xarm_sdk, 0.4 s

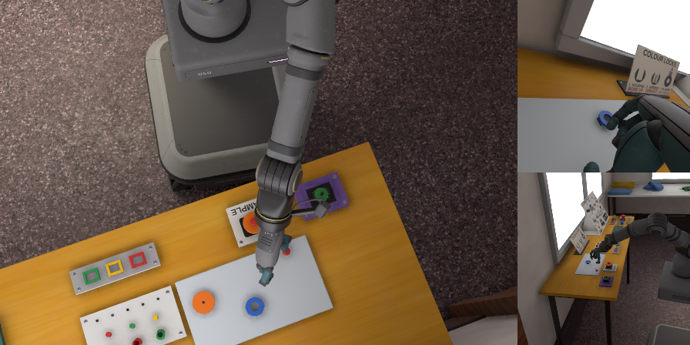R 593 27 56, 18 19 -96, 79 -62 2, 29, tips 13 11 91, 13 68 92, 5 37 62. Camera 716 -51 1269, -24 6 -97, 19 98 1
arm.set_servo_cartesian([592.9, 26.6, 55.7, 178.5, -15.3, 52.3])
arm.set_gripper_position(304)
arm.move_thumb(13.2, 10.8, 90.8)
arm.move_index(13.0, 67.6, 91.6)
arm.move_middle(5.4, 36.7, 62.3)

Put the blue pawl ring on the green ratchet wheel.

arm.set_servo_cartesian([646.4, -24.8, 44.6, 179.3, -18.9, 30.8])
arm.set_gripper_position(305)
arm.move_thumb(12.7, 11.5, 90.7)
arm.move_index(12.8, 67.5, 91.6)
arm.move_middle(5.4, 36.7, 61.8)
